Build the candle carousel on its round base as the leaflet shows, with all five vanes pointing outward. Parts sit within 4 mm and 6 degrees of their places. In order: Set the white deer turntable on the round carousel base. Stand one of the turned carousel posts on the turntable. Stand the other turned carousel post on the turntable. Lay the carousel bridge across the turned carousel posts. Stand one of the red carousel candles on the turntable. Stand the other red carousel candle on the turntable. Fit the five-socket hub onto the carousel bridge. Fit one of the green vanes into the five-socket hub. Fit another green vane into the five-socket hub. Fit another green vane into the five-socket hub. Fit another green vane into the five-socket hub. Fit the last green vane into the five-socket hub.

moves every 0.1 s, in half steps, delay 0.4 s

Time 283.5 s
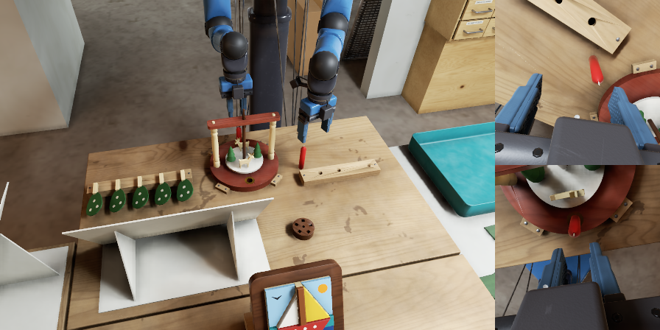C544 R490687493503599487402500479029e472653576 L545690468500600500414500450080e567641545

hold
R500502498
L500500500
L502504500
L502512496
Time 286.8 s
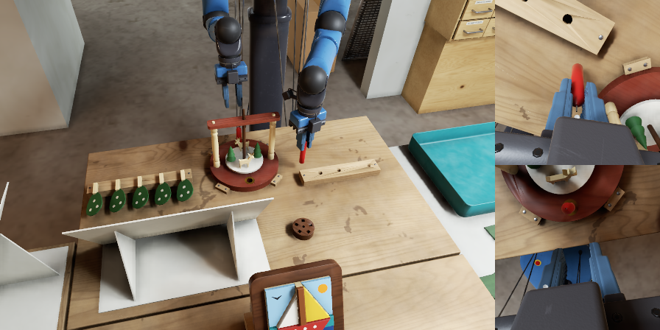C544 R488685499504598479402500479029e470653585 L543693465500600499414500450016e565639542

hold
hold
hold
B504495500
B510485500
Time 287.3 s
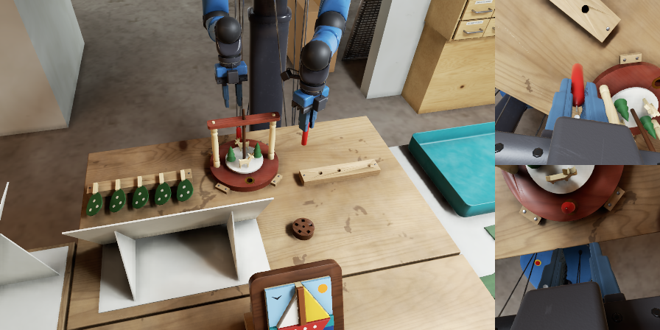C544 R488685499504598479402500479029e470653585 L543682468500600500422500438016e565640543

B517474501
B523466501
B528459500
B530454500
B532452501
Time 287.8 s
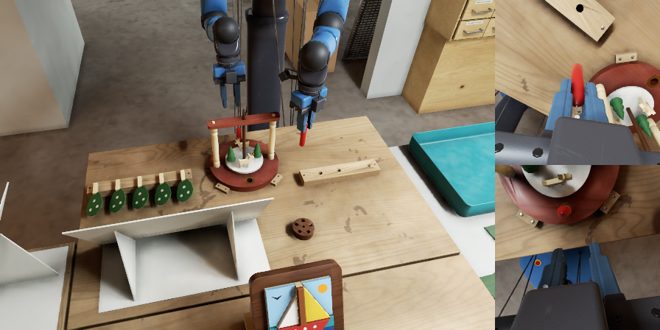C544 R483684495504598479402499479029e465653580 L539682465499600500422499438016e560640539

B532453501
B529456501
B526461501
B521468501
B515477500
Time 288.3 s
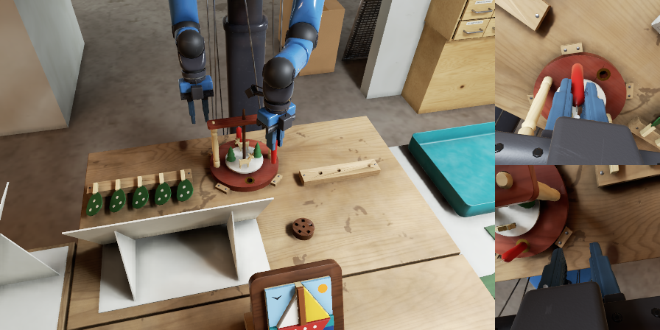C544 R458685474505598480402500479029e441653561 L514683444500600500422500438016e536640519

B508487500
hold
hold
hold
hold
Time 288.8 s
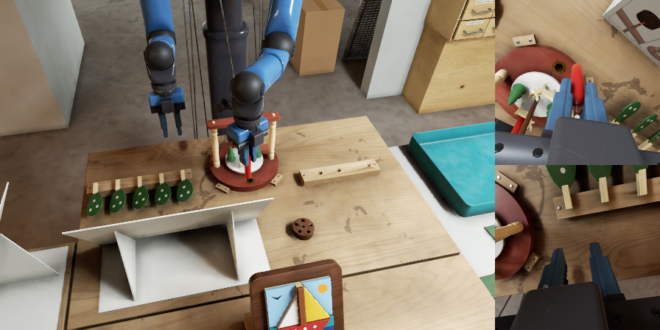C544 R443685462505598480402501478029e427653549 L499683432501600501422501438016e522640508

hold
hold
L498510508500488500500
L503520522500472500500
L507532534500458500500
